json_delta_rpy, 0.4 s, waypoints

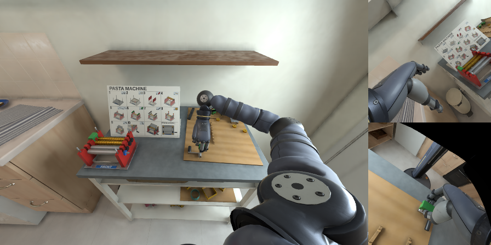R 399 -337 87, 10 -3 -99, -77 63 -10, 17, tips 15 31 124, 23 63 125, 6 63 125, -10 41 57, -22 41 52. L 693 321 312, 24 -29 -93, -59 72 -38, 96, tips 15 12 123, 21 -106 124, 4 -106 125, -13 -107 122, -28 -104 102. Base. Head -33 39. Camera 122 -48 546, 65 -43 -63, -55 -84 0

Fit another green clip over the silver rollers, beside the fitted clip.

{"right": {"position": {"x": 72.4, "y": 96.5, "z": 30.3}, "rotation": {"roll": -0.4, "pitch": -3.2, "yaw": -19.6}, "grip": 0.02, "thumb": {"thumb_x": 1.8, "thumb_y": 18.1, "thumb_z": -6.1}, "index": {"index_x": -1.4, "index_y": -10.0, "index_z": -3.0}, "middle": {"middle_x": -0.4, "middle_y": -8.5, "middle_z": -3.6}, "ring": {"ring_x": 0.0, "ring_y": 1.4, "ring_z": -1.3}, "little": {"little_x": 0.5, "little_y": -0.3, "little_z": 0.3}}, "left": {"position": {"x": 0.3, "y": 0.6, "z": -0.3}}, "base": {"forward": 0.0, "left": -0.1, "turn_left": 0.0}, "head": {"pan": 0.1, "tilt": 0.0}}
